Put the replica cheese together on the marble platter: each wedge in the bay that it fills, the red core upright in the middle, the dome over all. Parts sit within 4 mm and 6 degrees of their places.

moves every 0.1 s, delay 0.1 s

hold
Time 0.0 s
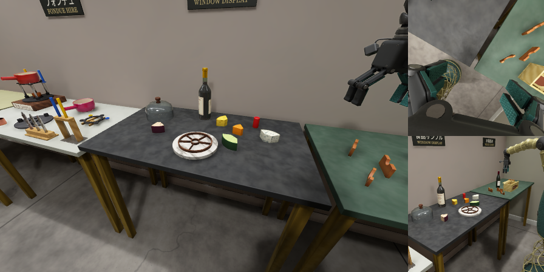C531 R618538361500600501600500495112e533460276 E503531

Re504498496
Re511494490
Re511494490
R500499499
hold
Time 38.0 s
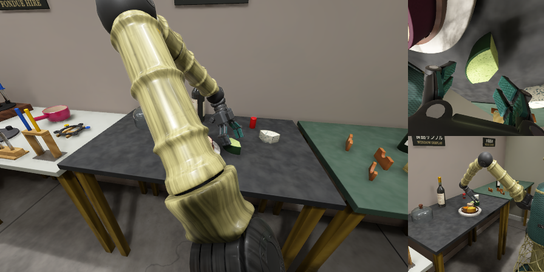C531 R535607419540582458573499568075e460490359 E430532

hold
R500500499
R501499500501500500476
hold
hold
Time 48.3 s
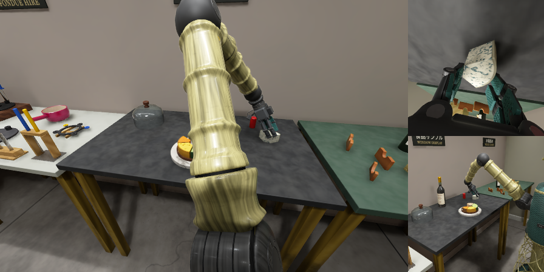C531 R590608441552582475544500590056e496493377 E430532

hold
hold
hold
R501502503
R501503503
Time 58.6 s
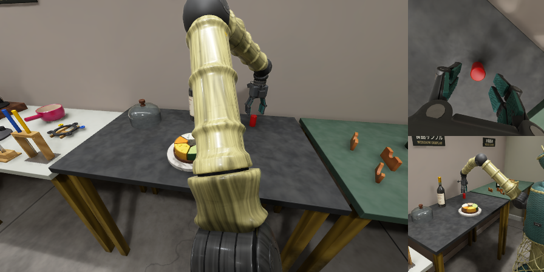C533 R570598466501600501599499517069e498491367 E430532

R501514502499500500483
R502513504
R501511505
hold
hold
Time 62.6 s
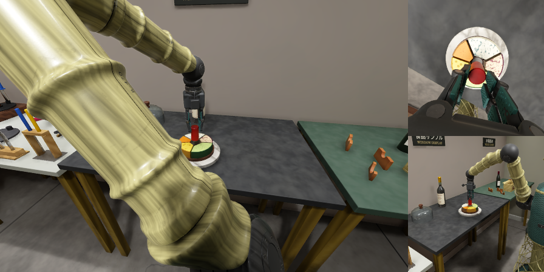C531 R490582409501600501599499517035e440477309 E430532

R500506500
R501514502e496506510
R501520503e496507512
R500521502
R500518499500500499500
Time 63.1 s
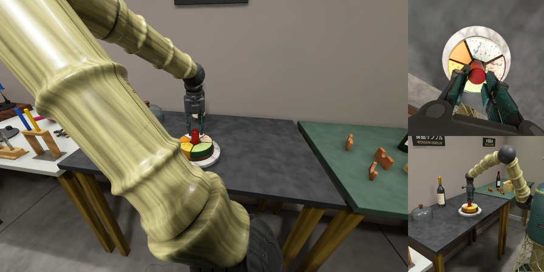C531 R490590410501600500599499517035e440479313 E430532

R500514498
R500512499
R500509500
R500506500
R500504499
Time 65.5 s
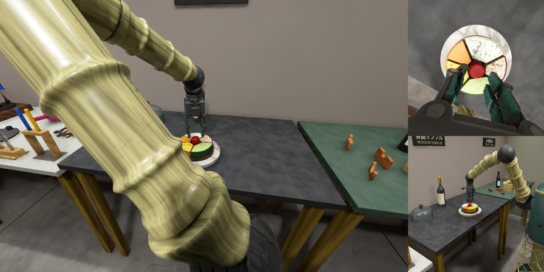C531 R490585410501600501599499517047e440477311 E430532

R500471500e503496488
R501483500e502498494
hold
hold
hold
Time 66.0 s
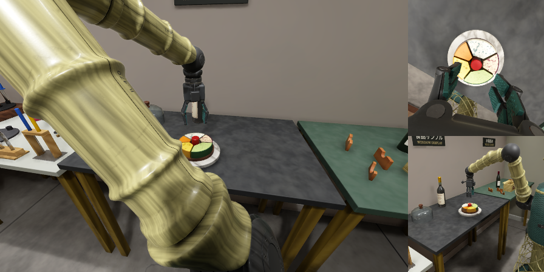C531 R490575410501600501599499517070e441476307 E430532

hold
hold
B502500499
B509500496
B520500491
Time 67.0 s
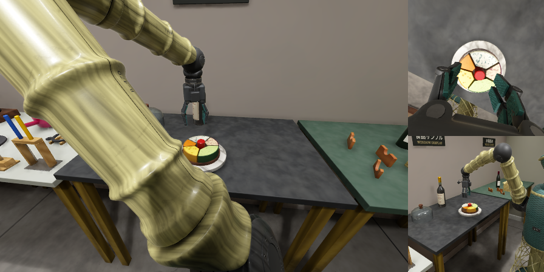C531 R490575410501600501599499517070e441476307 E430532

B564498471
B567498470
B568498472
B567498472
B565498473
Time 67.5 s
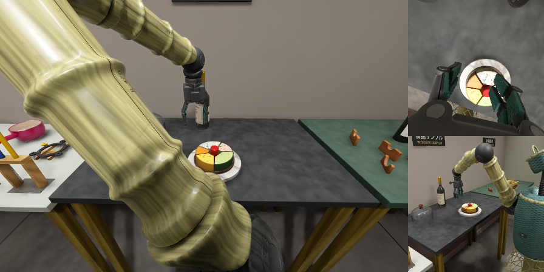C531 R490575410501600500599499517070e442476307 E430532

B560499475
B554499477
B547499479
B539499483
R500499499 B530499488
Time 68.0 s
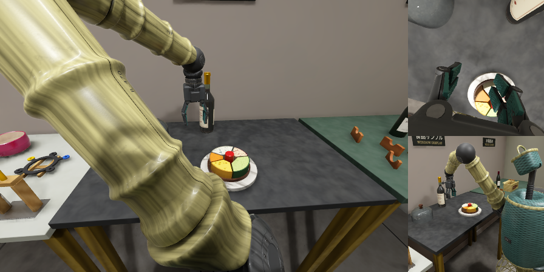C531 R490575410501600500599499517070e442476307 E430532

B520500493
B509500497
hold
hold
hold
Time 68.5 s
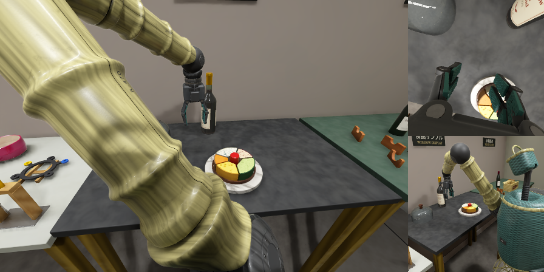C531 R490575410501600501599499517070e441476307 E430532

hold
hold
hold
R496497501
R491496504
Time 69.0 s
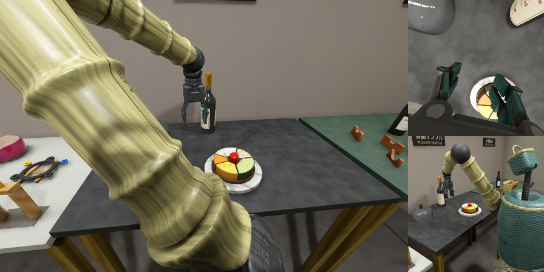C531 R489575411501600500599499517070e441476307 E430532

R483497508
R475498512e490508502
R465499516e485512503
R457499519e484514504
R451500522e484515506
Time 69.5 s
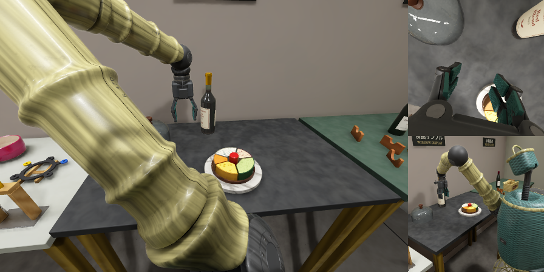C531 R474574418502600500599498517070e435481308 E430532

R448500524e484516508
R447500525e484516510
R447501525e485517511
R450503523501501501500e487517512
R454504521e489516512
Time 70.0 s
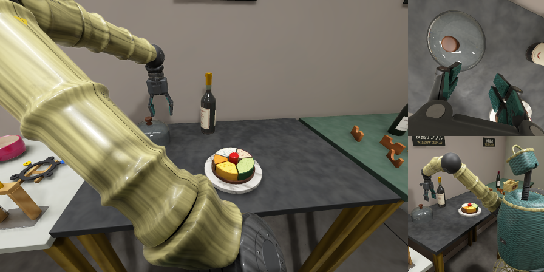C531 R445575430502600500599498516070e426491313 E430532

R463504518e491513512
R471504514e493510510
R480503509e496507507
R488502505e498504504
Re500501502
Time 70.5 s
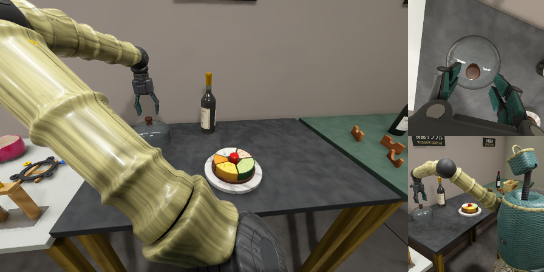C531 R431577437501600501599499516070e422496318 E430532

R499499500500500501500
R500499500
hold
hold
hold
R500502499
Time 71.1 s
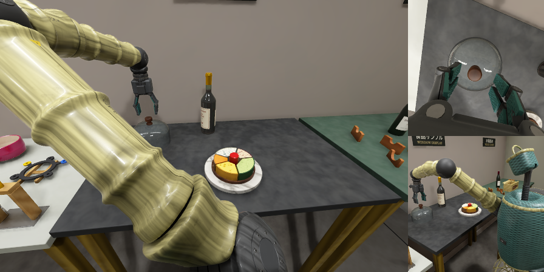C531 R430577437500600500599500516070e422496318 E430532

R499505498
R499510498
R499514498e495506500
R500516498e495507501
R500516499500499500482e496505502
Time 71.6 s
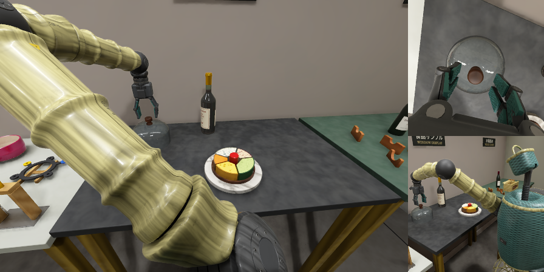C531 R430583437500600500599499516070e421498319 E430532

R500511500e498503502
R500506500e498502501
R500503499
hold
hold
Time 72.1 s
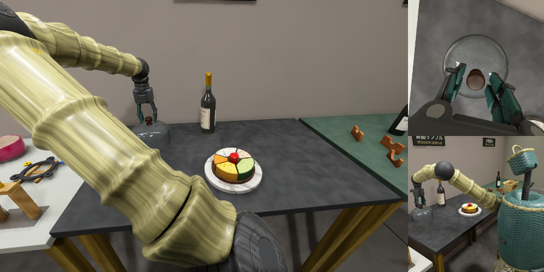C531 R430587437500600500599500517052e420500319 E430532

R500499499500500500473
hold
hold
hold
hold
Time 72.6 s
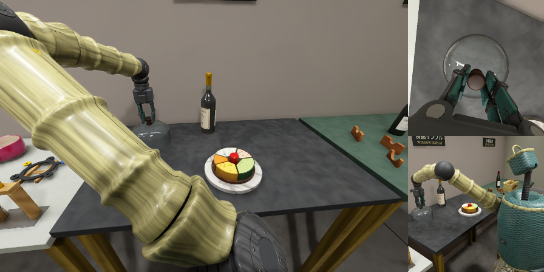C531 R430587437500600500599499517033e420499319 E430532

hold
R501492499
R504482498
R510469494e508487490
R517458489e511482486
R526453484e515478481
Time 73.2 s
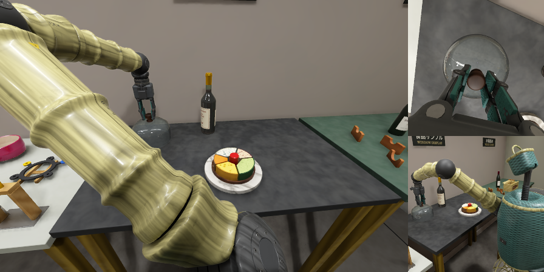C531 R433578435500600501599500517033e423494315 E430532

R535455479e518476479
R544466474e518476477
R549477471500500500500e517478478
R552488470e516481479
R553496469e516483482
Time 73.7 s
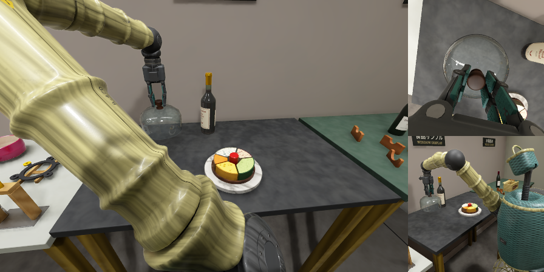C531 R455559423499600501599500517033e433482304 E430532

R553500469e516484483
R553501468e516485484
R553501468e517485486
R553500469e519485487
R553501469e520486489
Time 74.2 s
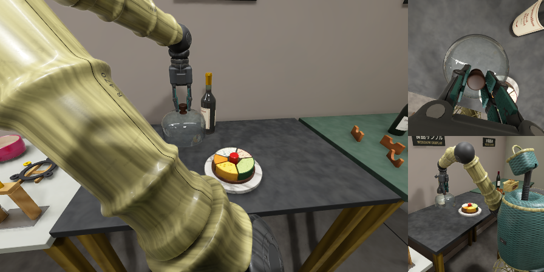C531 R484559407500600501599500517033e443473295 E430532

R553502469e521486490
R553503468e522486491
R553503469e522487492
R550503470e522488494
R546504473e519490497
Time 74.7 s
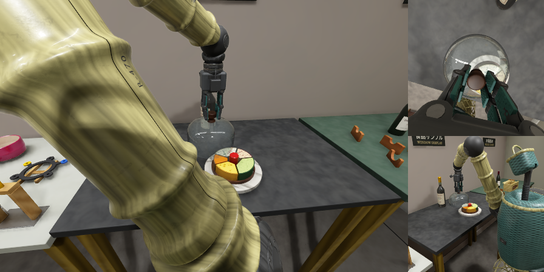C531 R513561390500600501599500517033e456465290 E430532

R538504478e503499505
R529503483e495503509
R519502488e498502506
R512500493e502500503
R506500496500500500500e501500501
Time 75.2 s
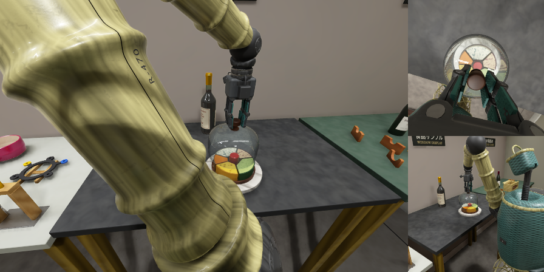C531 R529562381500600501599500517033e458464292 E430532

hold
hold
hold
hold
hold
hold
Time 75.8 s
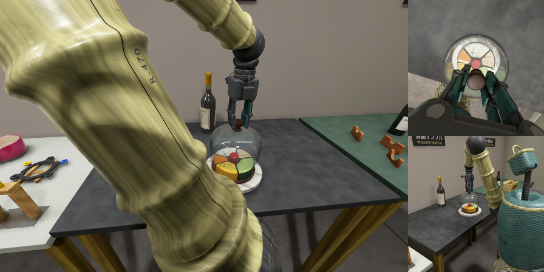C531 R530562381500600501599500517033e458464292 E430532

hold
hold
R500513499
R500525498499500499500
R500527499
R500522500e501501512
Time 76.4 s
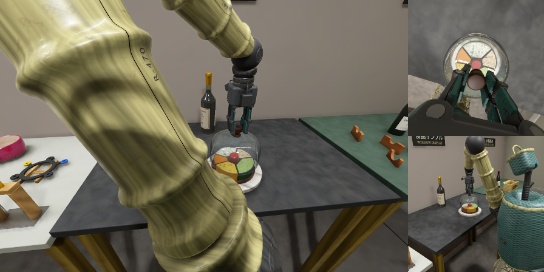C531 R530571380501600500599499517033e459464296 E430532

R500518499e502501510
R500515499e502500508
R500512499e502500506
R499508499e501500505
R499506499e501500504
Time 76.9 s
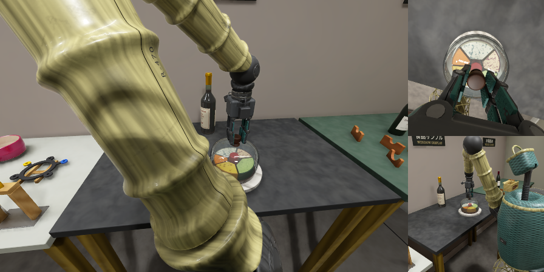C531 R530579380501600500599499517033e460464300 E430532

R500505499e502500503
R501503500e502500502
R500502500e501500502
R500501499e500500501
Re500500501
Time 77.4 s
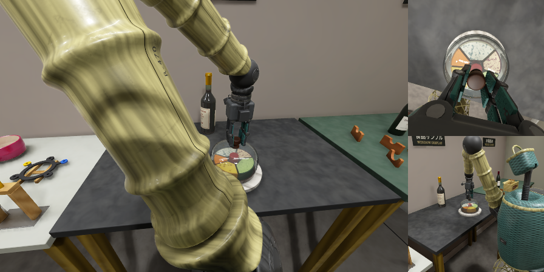C531 R530581380501600500599499517033e460464302 E430532

hold
hold
R500501499500500500513
hold
hold
hold
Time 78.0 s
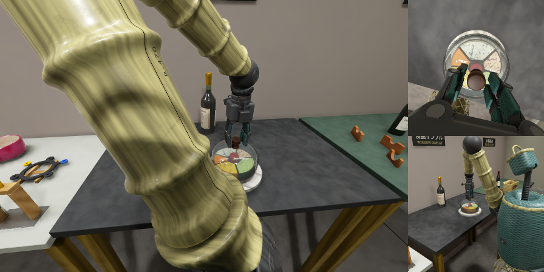C531 R530581380501600500599499517046e460464302 E430532

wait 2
R500493500500500500524
R500484499
R500470497e494501482
R499459494e492501475
R498454486e492501467
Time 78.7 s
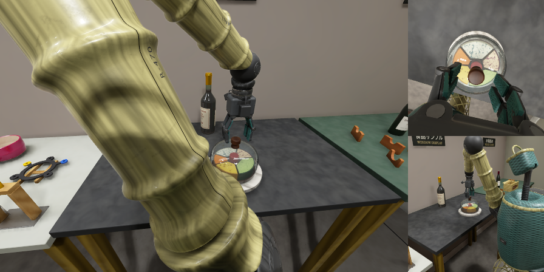C531 R530572380501600500599499517070e458464294 E430532

R498455480e483506470
R498466479e476512481
R497479484e482510488
R498491491e492505493
R501497496e498501498
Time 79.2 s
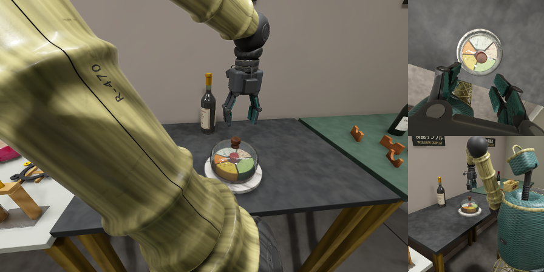C531 R529554371501600501599499517071e451468283 E430532

hold
hold
hold
hold
hold
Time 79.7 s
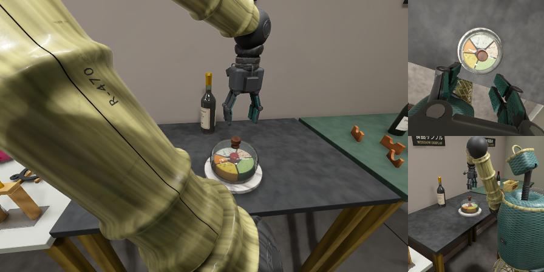C531 R529554370501600500599499517071e450468283 E430532

hold
hold
hold
hold
hold
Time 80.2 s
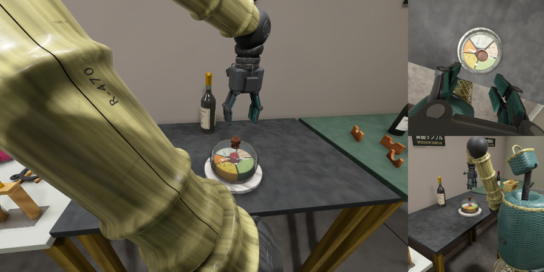C531 R529554370501600500599499517071e450468283 E430532

hold
hold
hold
hold
hold
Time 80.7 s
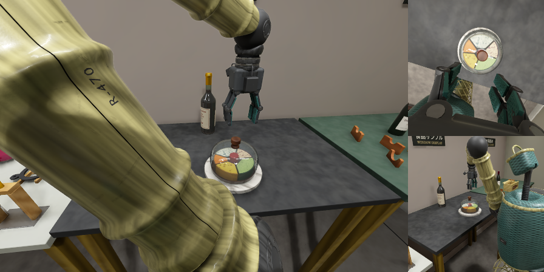C531 R529554370501600500599499517071e450468283 E430532

done
